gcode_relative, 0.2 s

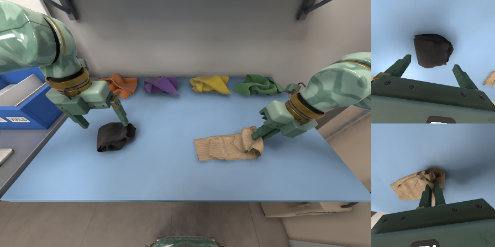R 456 -226 845, 6 29 -95, -6 -95 -30, 9. L 475 236 890, 0 -1 -100, 8 -100 1, 105. Base. Head 0 50. Camera 241 0 1166, 64 0 -77, 0 -100 0

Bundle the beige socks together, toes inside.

T1 G91 G1 X-1.9 Y10.1 Z8.5 A-6.2 B-0.3 C1.7 S4.5
